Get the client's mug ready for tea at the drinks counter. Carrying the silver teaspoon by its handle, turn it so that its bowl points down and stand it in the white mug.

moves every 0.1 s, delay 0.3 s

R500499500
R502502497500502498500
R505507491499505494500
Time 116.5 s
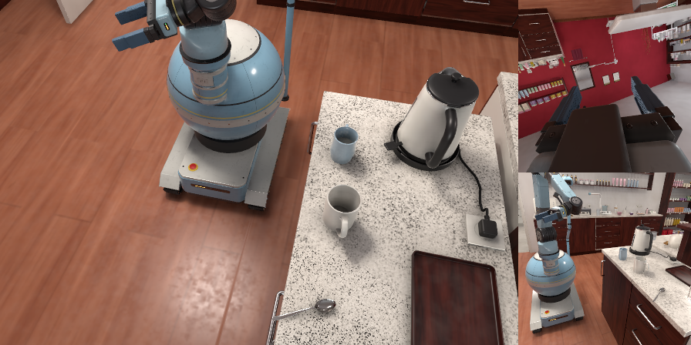C555 R424636448404525485515496401094e458563549

R509512485498509490500
R512516480498511487500
R514519477498512486500
R514520476498513485500
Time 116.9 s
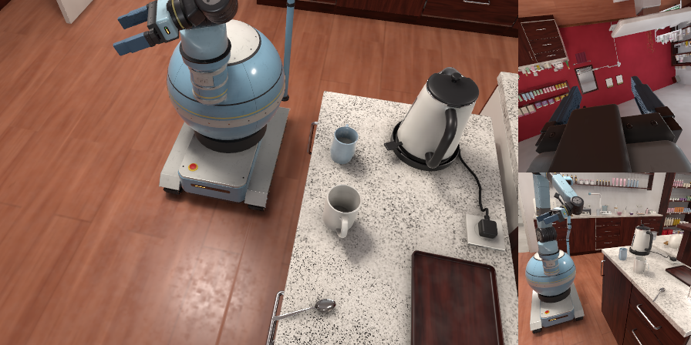C555 R425638446405531489510494401094e458564546

R514520476498513485500
R514519476498512485500
R514519476498512484500
R514519475498512484500
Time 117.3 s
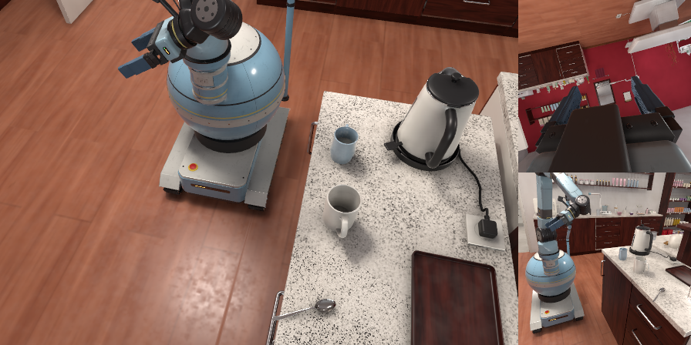C555 R431647436413550505489491401094e461566531

R515519475498511484500
R515519475498511484500
R514519475498512484500
R515519475499512484496
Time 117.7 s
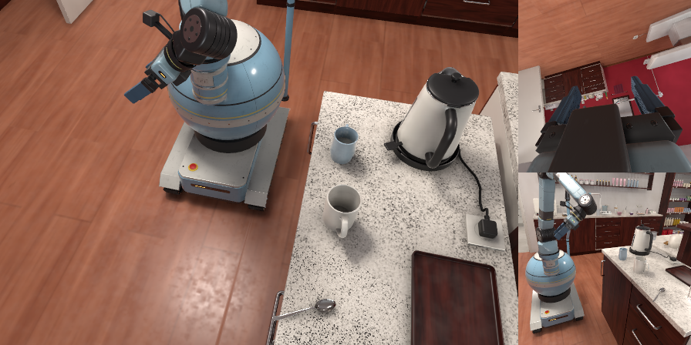C555 R437656425429568518470493405094e462570517

R515518475499511484500
R515518474499511484491
R514518474499511484500
R515518474499511483494
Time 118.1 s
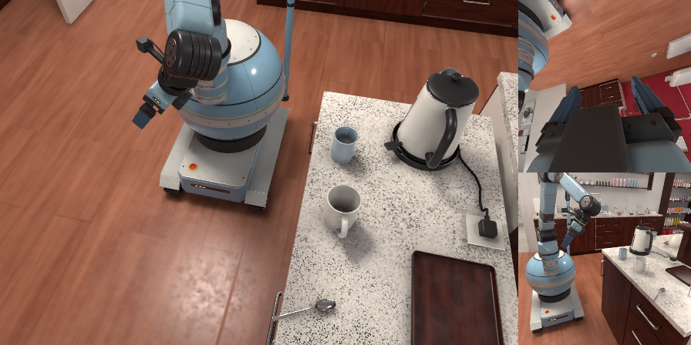C555 R443664414451583527453500412091e461576503

R515517474499511483500
R515517474500511483495
R516517474500511484500
R515517473500511484494
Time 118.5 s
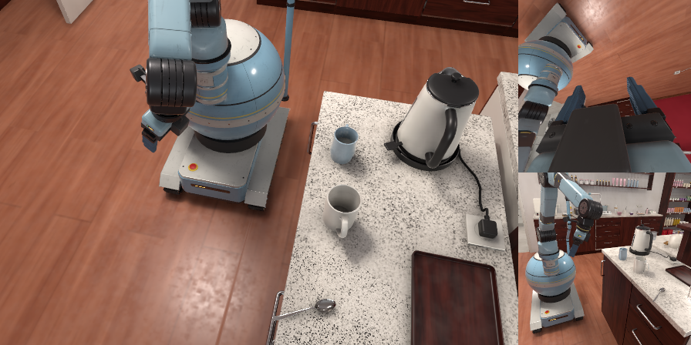C555 R450673402476592531441512420079e458583491

R516517473500511483500
R515517473500511483495
R516516473501511483500
R516515472501511483494
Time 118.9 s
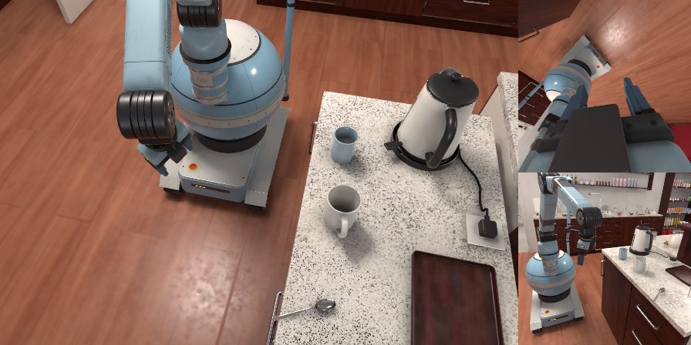C555 R456680390504594533433527431068e452592479

R515516472501512484500
R516515473502512484495
R516515473502511483500
R515515472502511483494
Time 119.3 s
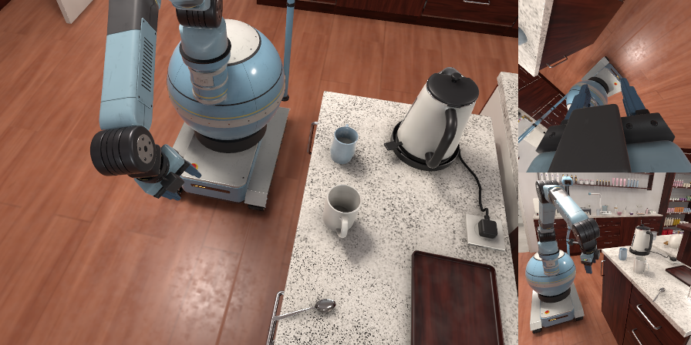C555 R463688378532589531432545442057e445603467

R515514472502512484500
R516514472502512484495
R516513472502512484500
R517514471503512484494
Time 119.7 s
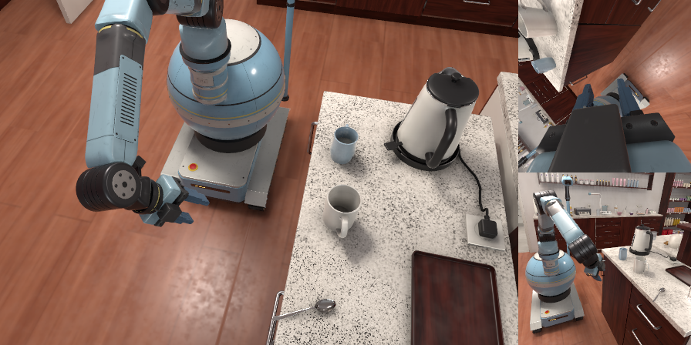C555 R469695365557578527436562455046e438616458

R516514471503512484500
R516514472503512484495
R517513472503512484500
R517513472503512484496
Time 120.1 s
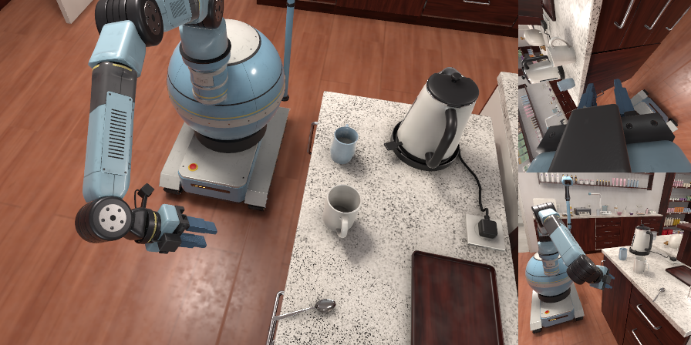C555 R476701353577561518445578468035e433631450

R517512471504513484500
R518512472504513485500
R519512472504513485500
R520512472504513485500
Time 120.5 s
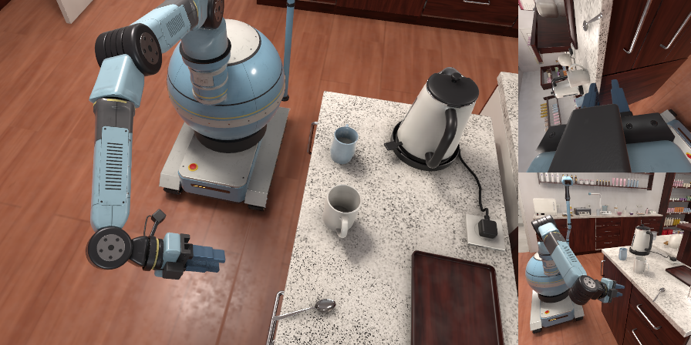C555 R482707340591541505461590480026e429647443

R521512473504514486500
R523511475503514486500
R523508478503513487500
R523507482503512488500
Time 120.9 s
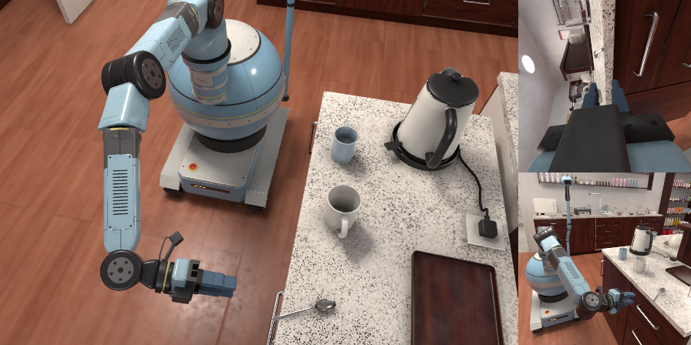C555 R490713327597521489478597492026e429662439

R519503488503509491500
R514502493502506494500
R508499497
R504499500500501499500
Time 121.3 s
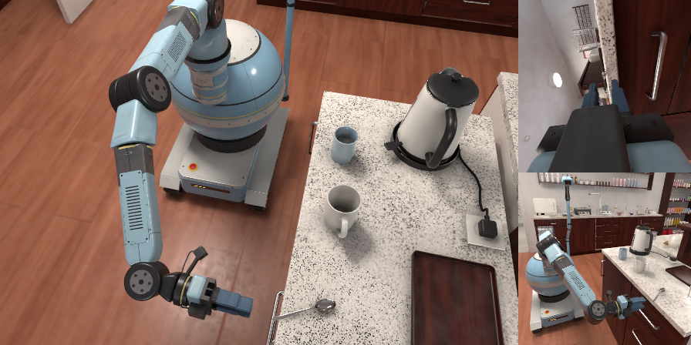C555 R499717318596504472496600499026e430672437

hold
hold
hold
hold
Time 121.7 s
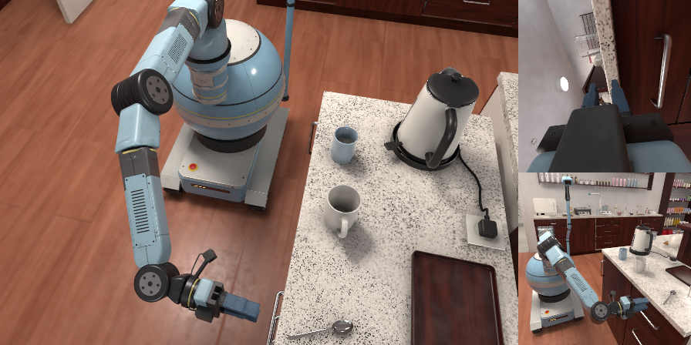C555 R502717317595500469500600500026e431674437

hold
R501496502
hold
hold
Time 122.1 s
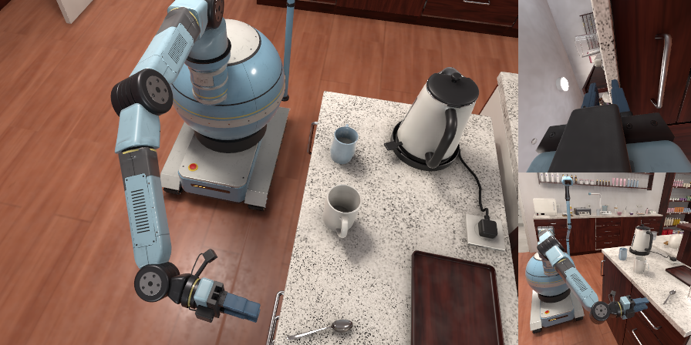C555 R502717317595500469500600500026e431674437

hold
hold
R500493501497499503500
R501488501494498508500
